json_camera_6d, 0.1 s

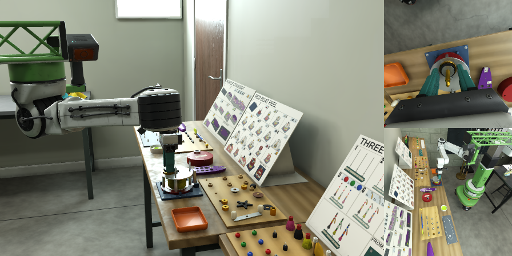R -80 131 1264, 0 96 27, -23 -26 94, 45. Base. Camera 564, -1 -96 -27
{"arm": {"position": [-0.080, 0.131, 1.264], "rotation": [-0.974, 0.065, -0.217, -0.227, -0.264, 0.938], "gripper": 0.045}, "base": [0.000, 0.000, 0.000]}

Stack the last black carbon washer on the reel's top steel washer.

{"arm": {"position": [-0.080, 0.127, 1.263], "rotation": [-0.974, 0.066, -0.217, -0.227, -0.264, 0.938], "gripper": 0.045}, "base": [0.000, 0.000, 0.000]}
